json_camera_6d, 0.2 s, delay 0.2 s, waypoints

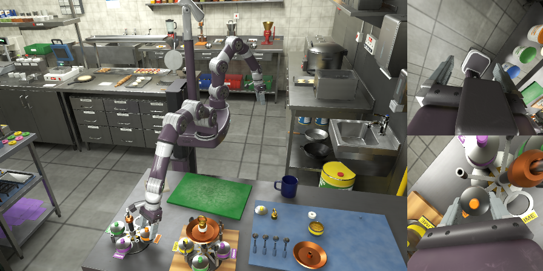R -243 418 1246, -19 95 26, -71 -31 63, 61. L 401 -240 2009, 20 91 35, 9 34 -94, 94. Base. Camera 1041, -5 -87 -50
{"right": {"position": [-0.243, 0.418, 1.246], "rotation": [-0.678, 0.061, -0.732, -0.709, -0.314, 0.631], "gripper": 0.061}, "left": {"position": [0.401, -0.240, 2.009], "rotation": [0.975, -0.222, 0.010, 0.087, 0.343, -0.935], "gripper": 0.094}, "base": [0.000, 0.000, 0.000]}

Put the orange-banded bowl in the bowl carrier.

{"right": {"position": [-0.243, 0.423, 1.249], "rotation": [-0.678, 0.060, -0.733, -0.709, -0.314, 0.631], "gripper": 0.072}, "left": {"position": [0.402, -0.240, 2.010], "rotation": [0.975, -0.221, 0.010, 0.087, 0.342, -0.936], "gripper": 0.094}, "base": [0.001, 0.000, 0.000]}
